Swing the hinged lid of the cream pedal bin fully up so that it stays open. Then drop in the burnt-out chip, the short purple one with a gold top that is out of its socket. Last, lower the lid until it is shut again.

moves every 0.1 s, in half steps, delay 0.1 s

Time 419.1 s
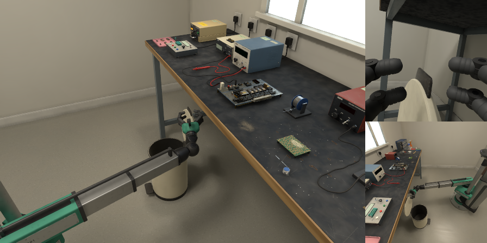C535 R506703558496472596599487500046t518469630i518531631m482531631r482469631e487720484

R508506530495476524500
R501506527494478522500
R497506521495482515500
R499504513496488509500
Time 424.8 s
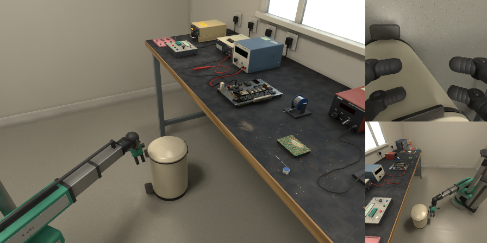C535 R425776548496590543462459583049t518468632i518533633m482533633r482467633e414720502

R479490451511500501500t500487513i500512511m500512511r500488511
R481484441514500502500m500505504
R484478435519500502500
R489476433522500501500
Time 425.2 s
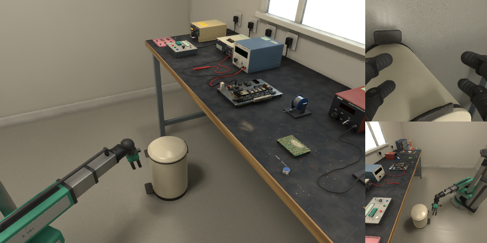C535 R421773537496586551463451579078t518454647i518548647m482548647r482452646e409720488

R493474435522500501500t500498500
R496476443519500502500
R497480454517500501500t500499500
R500484467513500501500
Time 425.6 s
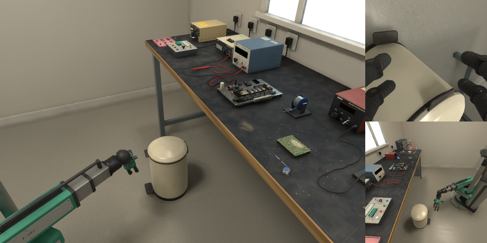C535 R419767524495577564464439570080t518452647i518548647m482548647r482452647e406720467

R499490478508500502500
hold
R501498498
hold
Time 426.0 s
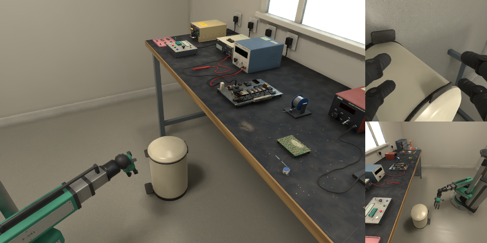C535 R419765520495573568464435567080t518452647i518548647m482548647r482452647e406720459

R500500500
hold
hold
hold
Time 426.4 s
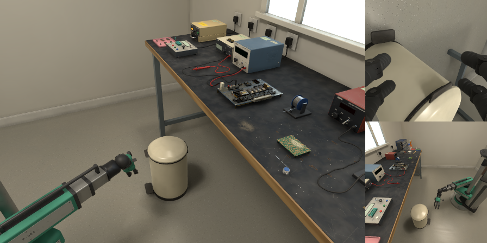C535 R419765520495573568464435567080t518452647i518548647m482548647r482452647e406720459

hold
hold
hold
hold
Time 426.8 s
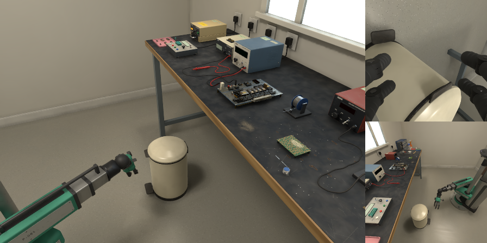C535 R419765520495573568464435567080t518452647i518548647m482548647r482452647e406720459

done
